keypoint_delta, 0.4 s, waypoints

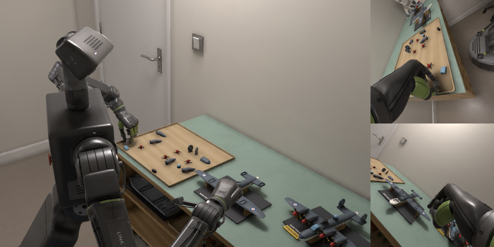R 142 810 1085, 29 76 58, 36 -65 67, 0, tips 21 44 80, 18 47 124, 6 44 74, -10 40 66, -22 38 59. L -258 942 1706, 0 100 0, -83 0 56, 9, tips 15 -29 124, 15 -64 125, 6 -43 74, -10 -40 66, -21 -39 59. Base. Camera 969, 0 45 89, 100 -1 0

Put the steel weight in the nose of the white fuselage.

R500500500500500500500500500t500500500i500501501m500500501r500500500l500500500 L500500500508500495492500505t500492500i501509500m500500500r500500499l500500500 B500500500
